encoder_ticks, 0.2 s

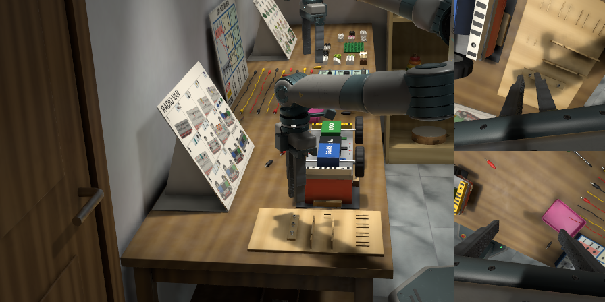R joints 107 61 -85 119 107 -102 -130, 487 -329 257, 0 1 -100, 19 -98 -1, 124. L joints 96 53 -103 102 92 -81 69, 601 328 76, 0 0 -100, -34 94 0, 22. Torso joints 608. Base. Camera 718 1789 760, 3 -93 -36, -100 -1 -6
3266,2742,1076,3406,3266,883,567,124,3140,2646,880,3211,3094,1123,2836,22,608,0,0,2048

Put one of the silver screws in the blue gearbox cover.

3284,2765,1064,3385,3264,868,603,124,3139,2645,879,3210,3094,1124,2835,22,608,0,0,2048
